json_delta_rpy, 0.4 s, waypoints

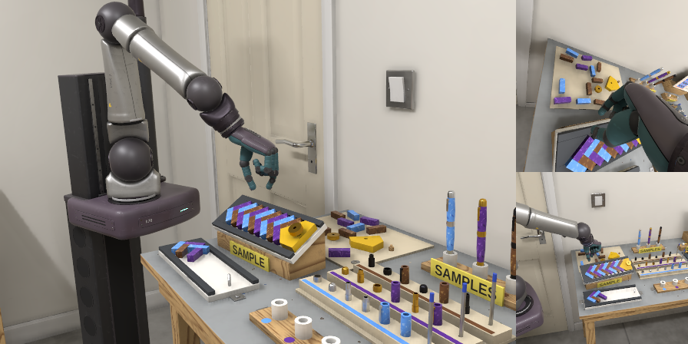R 468 49 1000, 0 -1 -100, 77 64 0, 11, tips 15 28 125, 15 65 125, 6 44 74, -10 40 66, -21 39 60. Base. Camera 1246 -856 1295, -64 74 -22, 76 65 -4

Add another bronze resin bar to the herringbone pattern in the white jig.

{"arm": {"position": {"x": 38.2, "y": 150.0, "z": -51.8}, "rotation": {"roll": 0.3, "pitch": 0.2, "yaw": 17.5}, "thumb": {"thumb_x": 0.2, "thumb_y": 0.0, "thumb_z": 0.0}, "index": {"index_x": 0.3, "index_y": -0.5, "index_z": -0.1}, "middle": {"middle_x": -0.1, "middle_y": -0.7, "middle_z": -0.8}, "ring": {"ring_x": 0.0, "ring_y": 0.0, "ring_z": -0.1}, "little": {"little_x": 0.6, "little_y": 0.1, "little_z": -0.8}}, "base": {"forward": -0.1, "left": -0.2, "turn_left": 0.0}}
